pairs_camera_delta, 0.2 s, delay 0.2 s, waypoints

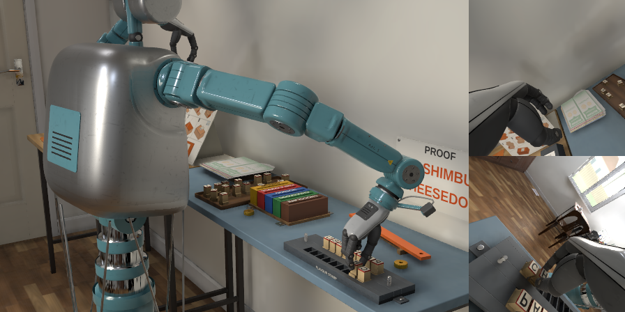R 262 231 1284, -7 92 38, -87 12 -47, 5, tips 15 32 124, 16 59 125, 6 44 63. L -168 -324 1982, 2 97 24, -77 17 -61, 39, tips 15 -19 124, 24 -74 125, 6 -74 125. Base. Camera 589, -3 -97 -24

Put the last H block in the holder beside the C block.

R: position x=+0 y=+3 z=+1 rotation rx=+0.0 ry=+0.0 rz=-0.1 grip=-5 thumb thumb_x=+2 thumb_y=+19 thumb_z=-6 index index_x=+3 index_y=-17 index_z=-7 middle middle_x=+0 middle_y=+0 middle_z=+0 | L: position x=+0 y=+0 z=+0 rotation rx=+0.0 ry=+0.0 rz=-0.2 grip=-1 thumb thumb_x=+0 thumb_y=+0 thumb_z=+0 index index_x=+0 index_y=+0 index_z=+0 middle middle_x=+0 middle_y=-1 middle_z=+0 | base forward=+0 left=+0 turn_left=+0.0
